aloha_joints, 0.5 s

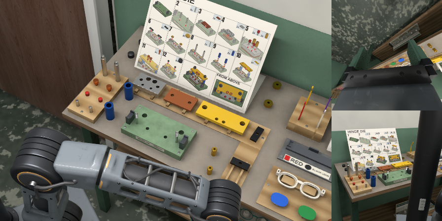R joints 41 1 103 0 77 -41, 343 -246 206, 0 0 -100, 0 100 0, 94. Torso joints 360. Base. Camera 56 -518 1152, 32 53 -78, 87 -50 1
[0.714, 0.010, 1.794, 0.001, 1.338, -0.714, 1.00, 0.360, 0.000, 0.000, 0.000]

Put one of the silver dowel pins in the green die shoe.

[0.708, 0.006, 1.798, 0.000, 1.337, -0.708, 1.00, 0.360, 0.082, 0.007, 0.186]
